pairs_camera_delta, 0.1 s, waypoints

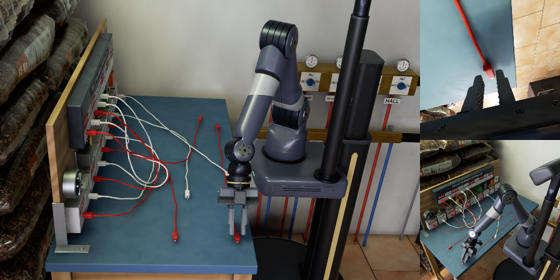R 76 252 1390, -3 100 -3, 100 3 8, 22. Base. Camera 900, 6 -88 -47

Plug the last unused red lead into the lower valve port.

position x=-2 y=+10 z=+5 rotation rx=-0.1 ry=+0.0 rz=+0.0 | base forward=+0 left=+0 turn_left=+0.0
